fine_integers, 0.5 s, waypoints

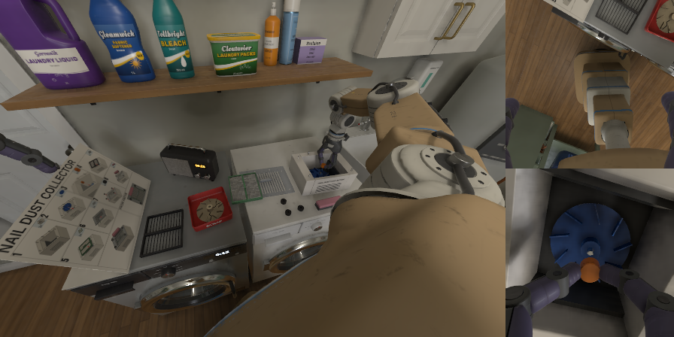R 249 -709 109, 0 0 -100, -93 36 0, 14, tips 0 -15 146, 0 15 146. L 399 95 485, 0 0 -100, 0 -100 0, 126, tips 0 75 146, 0 -74 147. Base. Head -45 44. Camera 73 -62 645, 51 -51 -70, -71 -71 0
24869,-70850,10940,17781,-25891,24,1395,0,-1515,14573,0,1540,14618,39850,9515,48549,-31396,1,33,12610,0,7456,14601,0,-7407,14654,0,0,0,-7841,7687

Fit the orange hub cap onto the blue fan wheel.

24891,-70888,7158,17785,-25890,-67,35,0,-317,14043,0,-299,13813,39876,9552,48551,-31397,4,26,12610,0,7457,14601,0,-7407,14654,-25,-35,-3,-7834,7683
